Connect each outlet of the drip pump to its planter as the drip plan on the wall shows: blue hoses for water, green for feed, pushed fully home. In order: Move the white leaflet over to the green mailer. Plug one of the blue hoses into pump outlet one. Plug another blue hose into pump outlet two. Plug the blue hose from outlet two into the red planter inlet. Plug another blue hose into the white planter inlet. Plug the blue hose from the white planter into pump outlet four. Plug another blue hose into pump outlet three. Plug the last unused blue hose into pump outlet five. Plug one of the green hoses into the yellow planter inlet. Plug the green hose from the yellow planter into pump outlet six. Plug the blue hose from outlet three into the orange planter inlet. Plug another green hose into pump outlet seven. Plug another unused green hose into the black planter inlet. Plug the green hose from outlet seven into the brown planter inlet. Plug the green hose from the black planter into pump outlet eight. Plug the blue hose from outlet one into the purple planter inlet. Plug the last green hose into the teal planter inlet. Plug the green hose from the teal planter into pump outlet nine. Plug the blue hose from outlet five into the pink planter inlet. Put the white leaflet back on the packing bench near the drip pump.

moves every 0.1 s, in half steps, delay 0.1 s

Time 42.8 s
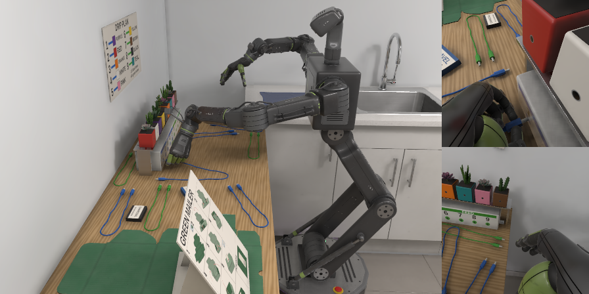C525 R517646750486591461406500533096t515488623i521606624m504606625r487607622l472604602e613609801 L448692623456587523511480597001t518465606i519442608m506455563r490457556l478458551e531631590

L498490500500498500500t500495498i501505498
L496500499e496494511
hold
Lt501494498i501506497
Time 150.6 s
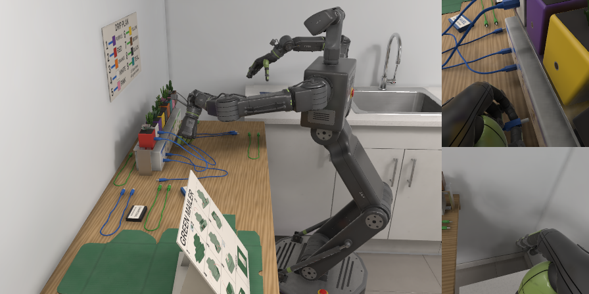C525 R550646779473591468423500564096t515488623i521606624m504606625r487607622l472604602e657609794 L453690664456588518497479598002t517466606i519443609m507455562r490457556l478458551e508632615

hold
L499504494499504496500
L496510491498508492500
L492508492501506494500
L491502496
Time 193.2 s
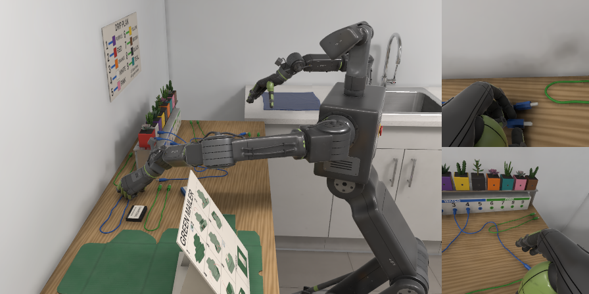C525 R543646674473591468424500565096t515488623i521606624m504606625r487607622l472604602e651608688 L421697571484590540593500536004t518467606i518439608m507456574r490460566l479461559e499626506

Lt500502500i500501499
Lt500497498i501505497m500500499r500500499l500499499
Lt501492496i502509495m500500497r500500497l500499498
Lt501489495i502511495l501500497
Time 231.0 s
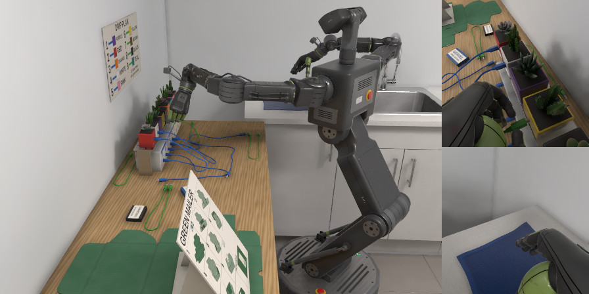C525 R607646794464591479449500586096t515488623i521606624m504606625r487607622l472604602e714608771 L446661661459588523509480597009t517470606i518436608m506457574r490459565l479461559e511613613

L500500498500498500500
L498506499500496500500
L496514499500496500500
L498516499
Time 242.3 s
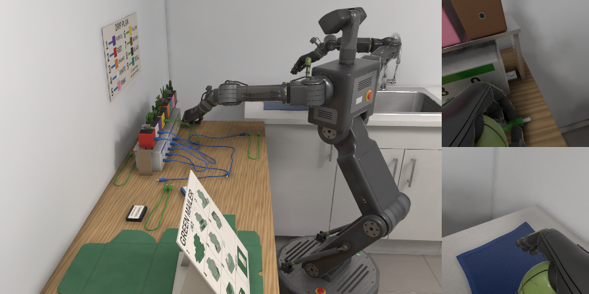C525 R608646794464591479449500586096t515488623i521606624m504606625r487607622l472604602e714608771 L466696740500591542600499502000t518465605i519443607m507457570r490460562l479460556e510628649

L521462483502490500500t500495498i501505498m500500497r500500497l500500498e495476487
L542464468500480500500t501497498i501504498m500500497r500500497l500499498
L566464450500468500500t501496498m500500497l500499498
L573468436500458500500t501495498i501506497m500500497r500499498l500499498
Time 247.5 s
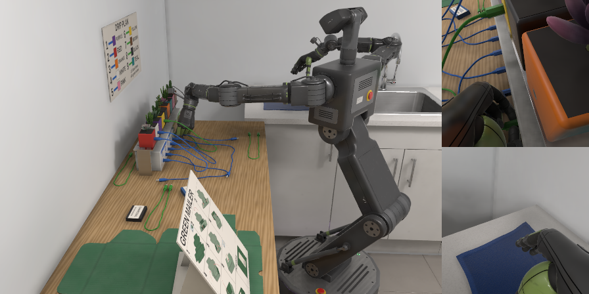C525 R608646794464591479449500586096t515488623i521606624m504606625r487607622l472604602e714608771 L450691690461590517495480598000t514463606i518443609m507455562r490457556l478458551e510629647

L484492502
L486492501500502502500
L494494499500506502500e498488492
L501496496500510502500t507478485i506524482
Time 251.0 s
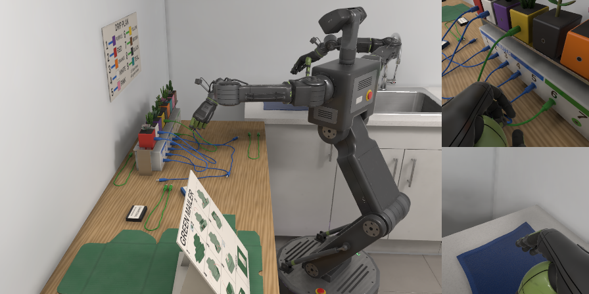C525 R608646794464591479449500586096t515488623i521606624m504606625r487607622l472604602e714609771 L474679688465589529548491587009t518470606i518436607m507457575r490460566l479461560e509620623

L558476493489548505500
L552480492491548504500
L543486492493548504500e511490450
L535492492497548503500e514492447
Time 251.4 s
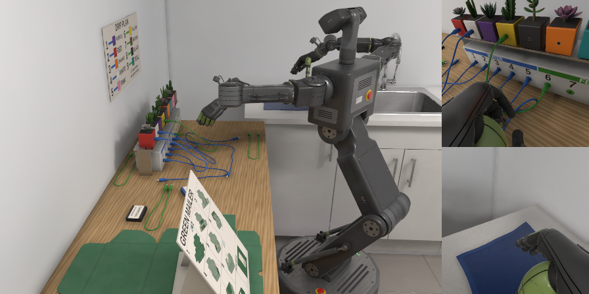C525 R607646794464591479449500586096t515488623i521606624m504606625r487607622l472604602e714609771 L485675687473590534577499564009t518470606i518436607m507457575r490460566l479461560e511618613

L531494493498548500500
L527496494498550500500
L523500493500550500500
L523500493502550500500
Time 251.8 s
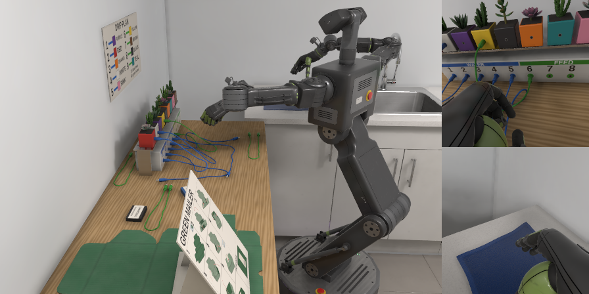C525 R607646794464591479449500586096t515488623i521606624m504606625r487607622l472604602e714609771 L492675686486591540595500532009t518470606i518436607m507457575r490460566l479461560e515619600

L523500493500550500500
L523498495500548500500
L523498495500548500500
L523500495500550500500
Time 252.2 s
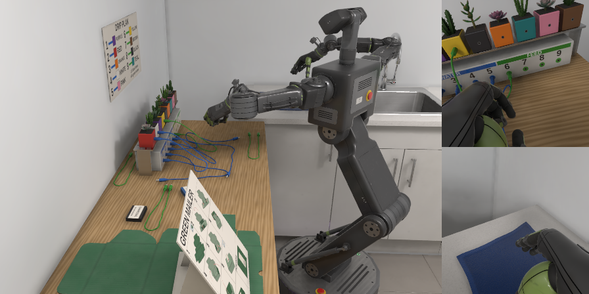C525 R608646794464591479449500586096t515488623i521606624m504606625r487607622l472604602e714609771 L497675685502591542600500495009t518470606i518436607m507457575r490460566l479461560e522621587

L523500495500550500500
L521500495500550500500
L521500495500550500500
L524500497500550500500
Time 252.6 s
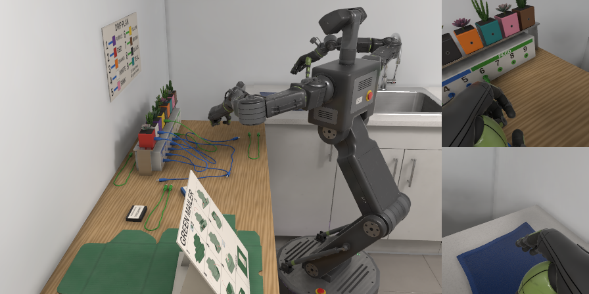C525 R608646794464591479449500586096t515488623i521606624m504606625r487607622l472604602e714609771 L503675685518591538591500459009t518470606i518436607m507457575r490460566l479461560e528623580

L524500497500550500500
L522500497500550500500
L522500497500550500500
L524506498500550500500
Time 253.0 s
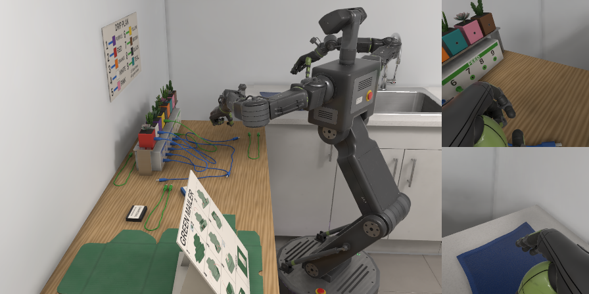C525 R608646794464591479449500586096t515488623i521606624m504606625r487607622l472604602e714609771 L508675684530591529570500428009t518470606i518436607m507457575r490460566l479461560e530623578

L524516498500548500500
L518546500500536500500
L512568499500524500500
L506550499500512500500
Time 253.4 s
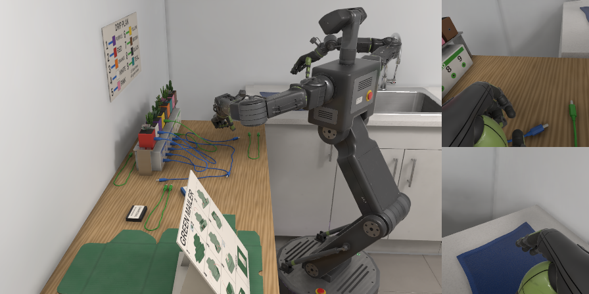C525 R608646794464591479449500586096t515488623i521606624m504606625r487607622l472604602e714609771 L512685683538591520548500412009t518470606i518436607m507457575r490460566l479461560e527624582

L501516498
L501500498
hold
L504500501
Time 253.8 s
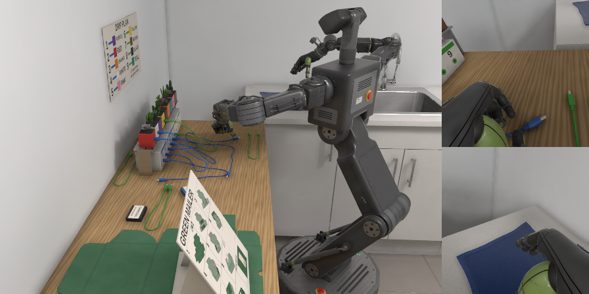C525 R608646794464591479449500586096t515488623i521606624m504606625r487607622l472604602e714609771 L512687683538591519546500411009t518470606i518436607m507457575r490460566l479461560e526624582

L515510511500492500500
L527520520500484500500e490496511
L530524524502484500500e489496513
L525524519502486500500e487500513
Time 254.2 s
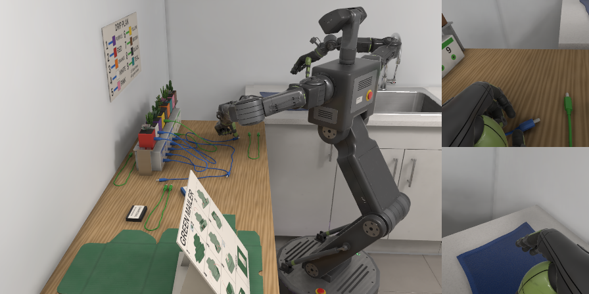C525 R608646794464591479449500586096t515488623i521606624m504606625r487607622l472604602e714608771 L517692687536590523555500416009t518470606i518436607m507457575r490460566l479461560e525623584

L514524509e491504512
L507518503e494502510
L502518500
L500518498
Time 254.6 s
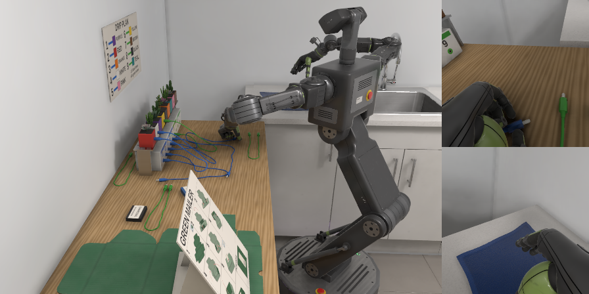C525 R608646794464591479449500586096t515488623i521606624m504606625r487607622l472604602e714608771 L519696688536590524557500418009t518470606i518436607m507457575r490460566l479461560e523624586

L500512498
hold
hold
Lt499500501i500500501
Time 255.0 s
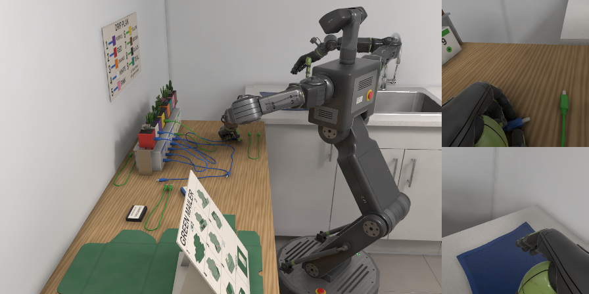C525 R608646794464591479449500586096t515488623i521606624m504606625r487607622l472604602e714608771 L519697688535590525557500418009t518470606i518436607m507457575r490460566l479461560e523624587

Lt499496501i500504501
hold
Lt499495500i500505500
L501506498i500505500
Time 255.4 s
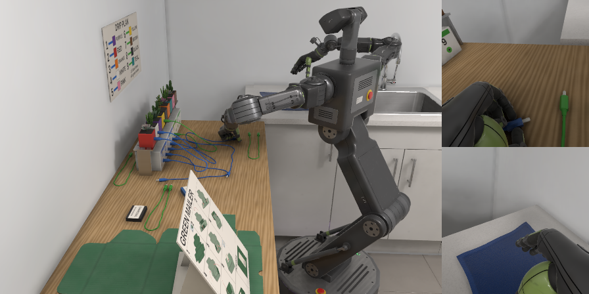C525 R608646794464591479449500586096t515488623i521606624m504606625r487607622l472604602e714608771 L519697689535590525557500418004t518467606i518440608m507457575r490460566l479461560e523624587

Li500505500
Lt499502500i500501500
Lt500497498i501504497m500500498r500499498l500499498
Lt501493496i502507495m500500497r500500497l501500497
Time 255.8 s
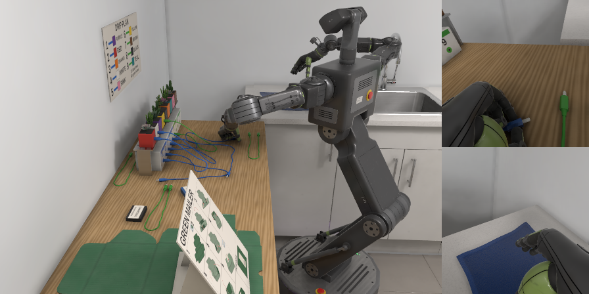C525 R608646794464591479449500586096t515488623i521606624m504606625r487607622l472604602e714608771 L519697689535590525557500418002t518467605i518442607m507457574r490460565l479461559e523624587

L501502496t501491496i502508496m500500497r500500497l501500497
L501490498t500490496i501509496m500500497r500500497l501499497
L502474500m500500497r500500497l501500498
L509458502t500494498i501506498m500500497r500500497l500500498
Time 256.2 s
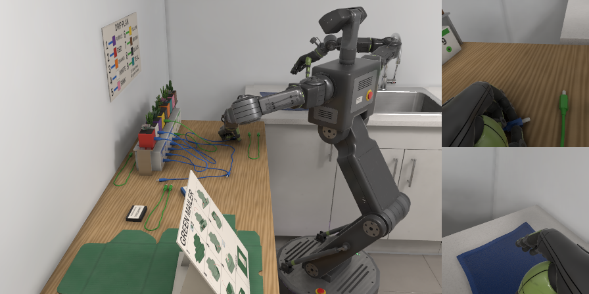C525 R607646794464591479449500586096t515488623i521606624m504606625r487607622l472604602e714608771 L519695689536590524557500418000t518465605i519443607m507456570r490460561l479460555e523624586

L520448506t500497499i500503499m500500497r500500497l500500498
L534432515500498500500i501504499m500500497l500500498
L539420520500490498500m500500497r500499497l500499498
L513432511497474497500t501496498i501505498m500500497l500499498
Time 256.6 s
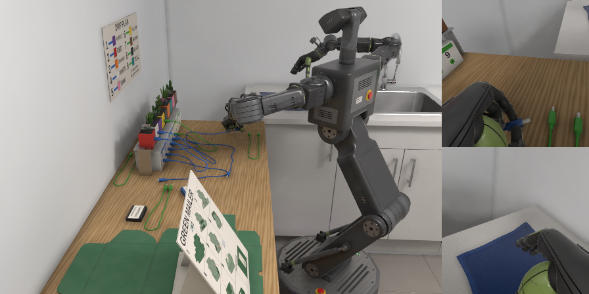C525 R608646794464591479449500586096t515488623i521606624m504606625r487607622l472604602e714608771 L525681691535590525559500420001t518466606i519443608m507456566r490460558l479460553e525622584

L477452499497458495500t501495498i501506497m500500497
L457468493499450494500t501494497i501507496m500499498r499499499l500499499
L451476491499446494500t501492496i501508495
L448478489497446495500t501491496i501508495m500499499r499498499
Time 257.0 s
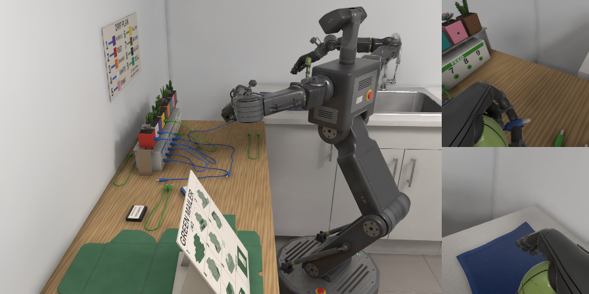C525 R608646794464591479449500586096t515488623i521606624m504606625r487607622l472604602e714608771 L515672691527590536586495450001t518465606i519443607m507455563r490458556l478459551e525621584

L449478491497448495500t501490495i502509495
L447478492497448497500
L449480491497448497500t501489495i502510495e485486526
L449482493499448494500e481484531
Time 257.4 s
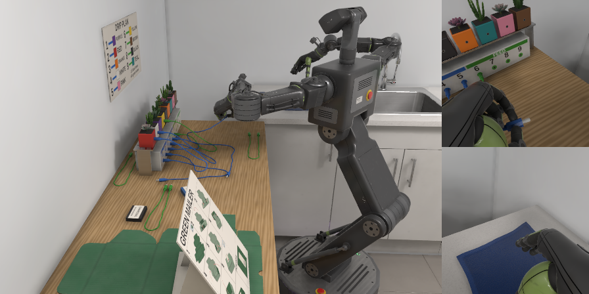C525 R608646794464591479449500586096t515488623i521606624m504606625r487607622l472604602e714608771 L505669689516590541598491482001t518465606i519443607m507455563r490457556l478459551e522620588

L452482495499448494500e479482534
L454486494499448496500
L454490496501448498500
L455492500501448496500t501491495
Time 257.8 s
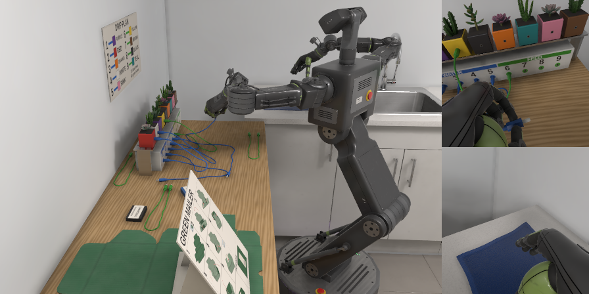C525 R607646794464591479449500586096t515488623i521606624m504606625r487607622l472604602e714608771 L494666689502589545597488521001t518465606i519443608m507455563r490457556l478459551e518617595

L455492502501448496500t501494497i501506497
L457492502501448498500t501495498i501505498
L457492502501446498500e481482552
L457492502503446497500t501495498
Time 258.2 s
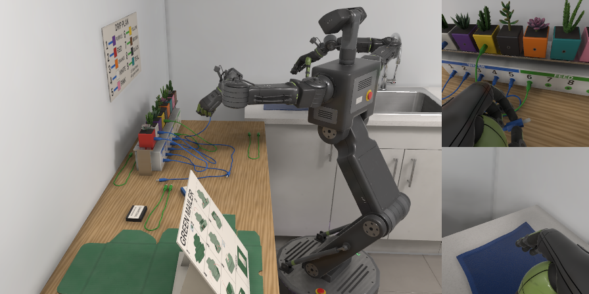C525 R607646794464591479449500586096t515488623i521606624m504606625r487607622l472604602e714608771 L483665689487589544581484557001t518465606i519443608m507455563r490457556l478459551e513614607

L455492502503448497500
L455492502503448495500
L455492502501448496500
L451494503501450498500
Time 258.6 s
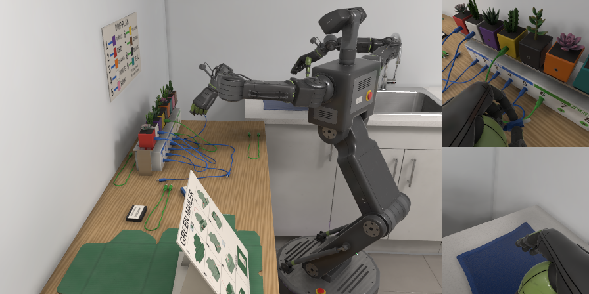C525 R607646794464591479449500586096t515488623i521606624m504606625r487607622l472604602e714609771 L472663690473589537552481583001t518466606i519443608m507455563r490457556l478459551e510612619

L446496504502454500500
L441500501502462500500t501494497i501506496e495498557
L441502501500472500500t501493497i501507496e499496548
L463502500500486500500t501492496i501508495
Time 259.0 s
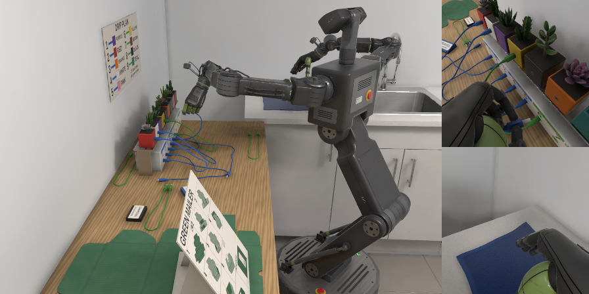C525 R607646794464591479449500586096t515488623i521606624m504606625r487607622l472604602e714609771 L459664691464589529526480595001t519466606i519443608m507455563r490457556l478459551e509612630

L489500498t501491495i501509495
Lt501492496i501508496
Lt501495498i501505498
L498498500500498500500
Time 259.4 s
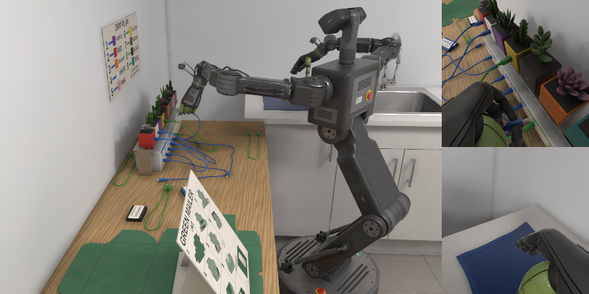C525 R608646794464591479449500586096t515488623i521606624m504606625r487607622l472604602e714609771 L458664691464589528524480595001t519465606i518443608m507455563r490457556l478459551e509612631

L486498503500488498500
L473498506501478494500t500495498
L467496508500472492500
L469496507500474492500
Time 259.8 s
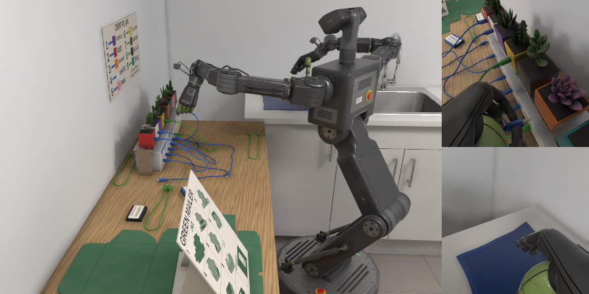C525 R607646794464591479449500586096t515488623i521606624m504606625r487607622l472604602e714609771 L452664692464590523510479597002t519466606i519443608m507455563r490457556l478459551e510612640

L478496503499484496500t501493497i501507496
L489496498t501492497i501508496
L496492499t501493497i501507496
L498488499t501495498i501505497
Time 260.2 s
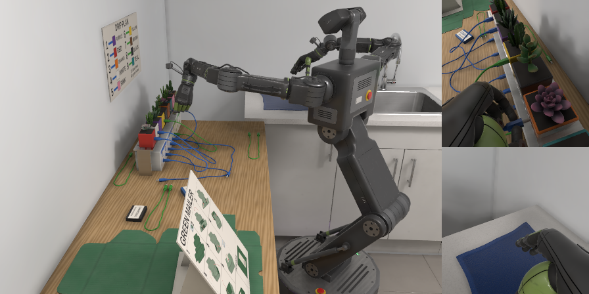C525 R607646794464591479449500586096t515488623i521606624m504606625r487607622l472604602e714609771 L449663693464591520502480598001t519465606i518443608m507455563r490457556l478459551e510613646

L500496498
L499508496
L495506497t500495498
L496496499502498500500
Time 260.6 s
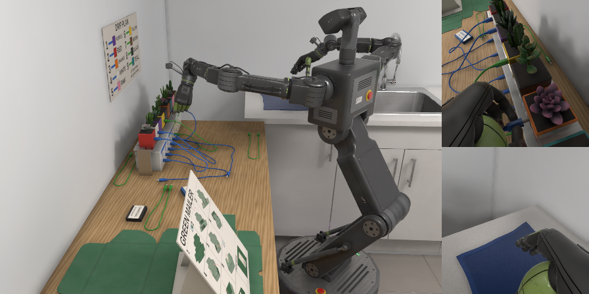C525 R607646794464591479449500586096t515488623i521606624m504606625r487607622l472604602e714609771 L448664693464591520502480598001t518466606i518443608m507455563r490457556l478459551e510613647

hold
L498496499t501493497i501507497
Lt501492496i501508496
Lt502491496i502509495
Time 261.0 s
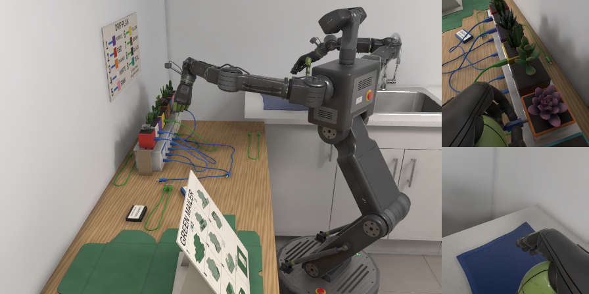C525 R608646794464591479449500586096t515488623i521606624m504606625r487607622l472604602e714609771 L448663693464591520501479598001t518465606i518443608m507455563r490457556l478459551e511613647

Lt502488494i503512493m500500501
L496498499500496500500t503481489i504518488r500500501
L492498500500492500500t503477485i505521484
L488498501500492500500i505522484
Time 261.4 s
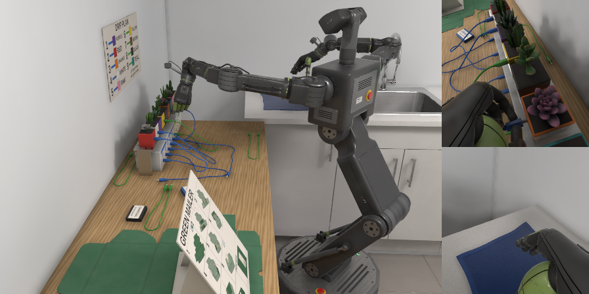C525 R608646794464591479449500586096t515488623i521606624m504606625r487607622l472604602e714609771 L448663693463591519499479598000t518464606i518443608m507455563r490457557l478459551e511613649

L485498499500494502500r500500499
L484498500m500500499
L481498498i506523483
L479496499
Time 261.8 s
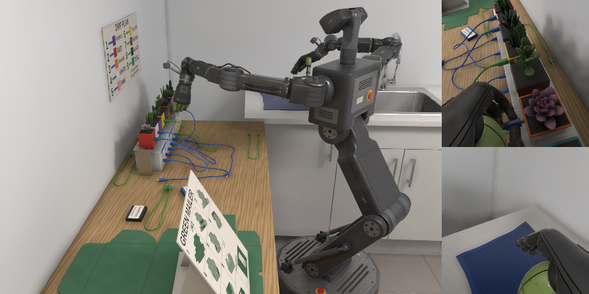C525 R608646794464591479449500586096t515488623i521606624m504606625r487607622l472604602e714608771 L447663693463591518496479598000t516463606i518442608m507455563r490457556l478459551e512614652

L477496499
L478496501
L478494501
hold
